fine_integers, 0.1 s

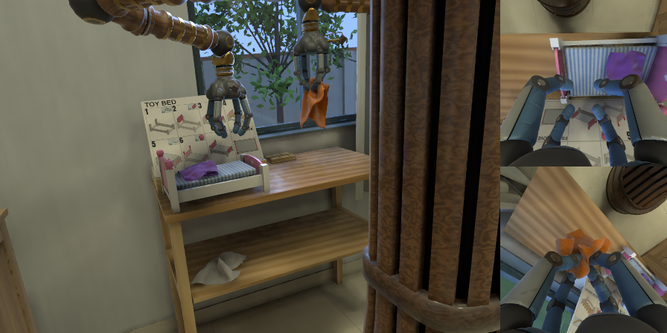R 641 -164 1089, 0 0 -100, 3 100 0, 15, tips 0 -16 179, 17 3 178, -1 18 179, -22 -1 178. L 648 163 966, 0 0 -100, -69 73 0, 61, tips 0 40 179, 40 0 179, 0 -40 179, -40 0 179. Base. Camera -446 514 1144, 90 -34 -26, -37 -92 -8
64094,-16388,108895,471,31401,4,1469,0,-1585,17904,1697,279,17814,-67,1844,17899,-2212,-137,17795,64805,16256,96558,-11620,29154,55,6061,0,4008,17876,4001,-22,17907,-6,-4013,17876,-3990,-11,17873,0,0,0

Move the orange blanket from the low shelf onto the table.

63779,-18314,106711,467,31405,-2,0,0,-578,17345,504,-13,17145,10,463,17140,-1035,-13,17225,64804,16260,96553,-11619,29149,74,6065,0,4015,17843,3959,-3,17928,4,-4046,17861,-4060,35,17925,5,-2,-2
